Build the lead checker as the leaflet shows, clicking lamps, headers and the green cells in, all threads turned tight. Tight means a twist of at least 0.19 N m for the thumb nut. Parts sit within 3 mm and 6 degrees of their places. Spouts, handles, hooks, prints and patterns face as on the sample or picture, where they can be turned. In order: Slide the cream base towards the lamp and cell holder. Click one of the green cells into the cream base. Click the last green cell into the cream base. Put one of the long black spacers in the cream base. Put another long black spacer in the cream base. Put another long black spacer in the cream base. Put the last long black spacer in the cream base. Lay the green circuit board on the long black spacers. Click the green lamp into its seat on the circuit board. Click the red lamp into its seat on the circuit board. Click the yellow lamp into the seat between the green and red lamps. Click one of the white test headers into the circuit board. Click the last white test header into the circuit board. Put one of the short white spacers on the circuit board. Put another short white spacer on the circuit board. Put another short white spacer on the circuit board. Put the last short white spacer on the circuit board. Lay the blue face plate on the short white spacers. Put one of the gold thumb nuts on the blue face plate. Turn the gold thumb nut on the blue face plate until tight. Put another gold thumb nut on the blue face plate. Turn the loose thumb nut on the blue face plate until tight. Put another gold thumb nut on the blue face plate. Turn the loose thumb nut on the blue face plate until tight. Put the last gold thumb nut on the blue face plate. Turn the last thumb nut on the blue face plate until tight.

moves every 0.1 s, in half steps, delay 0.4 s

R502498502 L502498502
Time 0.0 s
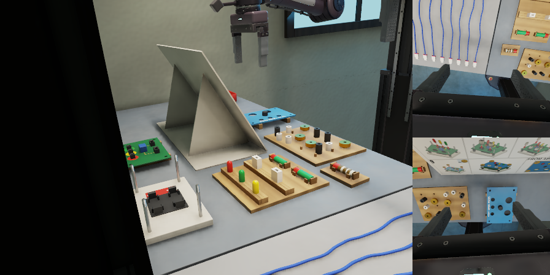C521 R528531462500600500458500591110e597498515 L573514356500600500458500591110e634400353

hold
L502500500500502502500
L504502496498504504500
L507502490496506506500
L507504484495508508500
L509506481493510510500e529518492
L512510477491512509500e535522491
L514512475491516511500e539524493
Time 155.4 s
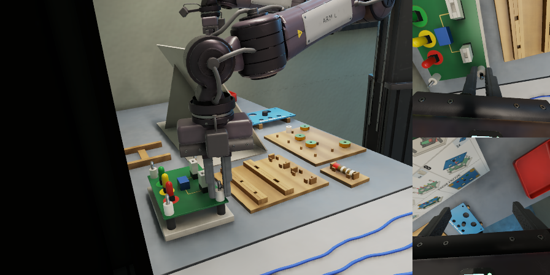C521 R504531514500600500511500599110e591498523 L499569361500600500600500507013e574497406

L502462502
L506452506500500500504
L509458513498504500500
L524470534496502500500
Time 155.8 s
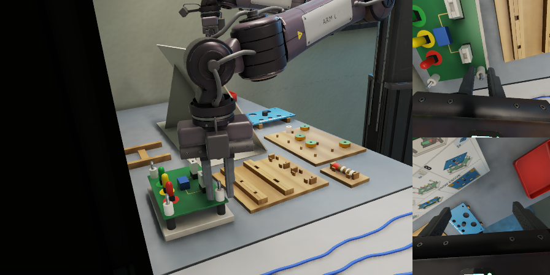C521 R504531514500600500511500599110e591498523 L499570361500600500600500507021e574497406

L545482565496496500500
L559492593496486500500
L569498605496476500500
L570504609496468500500
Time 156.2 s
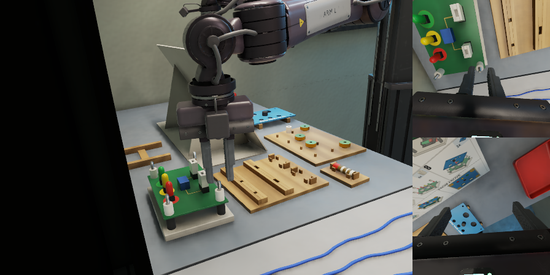C521 R504531514500600500511500599110e591498523 L500561362500600499600500506021e575498410

L568510611496462498500
L564512611496456498500
L562514611496450498500
L562514613498448498500
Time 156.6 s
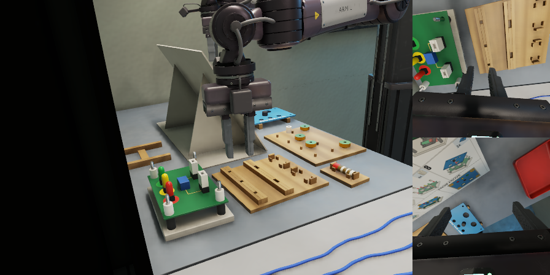C521 R505531514500600500511500599110e591498523 L512559380500600496599500516025e592499421

L562516615500448500500
L562516617500448500500
L560518619500450500500
L558518617504456502500
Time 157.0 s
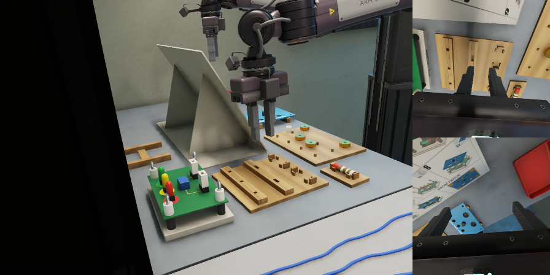C521 R505531514500600500511500599110e591498523 L526562404503600493588500547025e613493418

L556516612506466506500
L549512598505476508500
L537508573507488509500
L521504544506496506500
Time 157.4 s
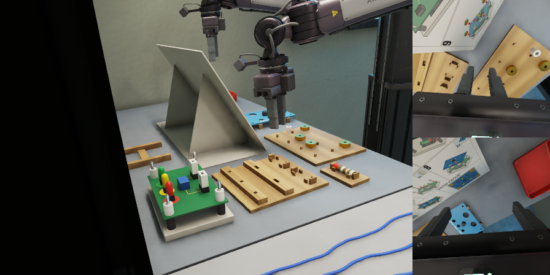C521 R505531514500600500511500599110e591498523 L540565430506600494563501578025e620488406

L511502519
hold
hold
hold
